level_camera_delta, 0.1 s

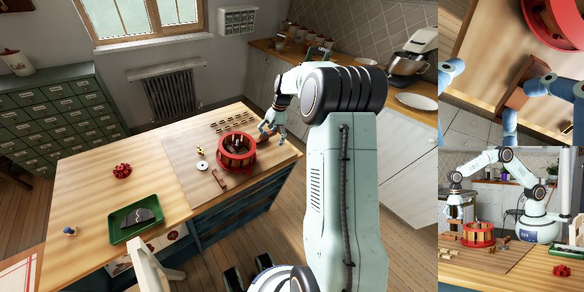R 253 540 580, 0 100 0, -50 0 87, 64, tips 0 -69 147, 23 11 132, -22 11 132. Base. Camera 664, 0 73 68, 100 0 0

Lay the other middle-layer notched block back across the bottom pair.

R470472492499472503485t500500500i495500498m504499498 B500500500
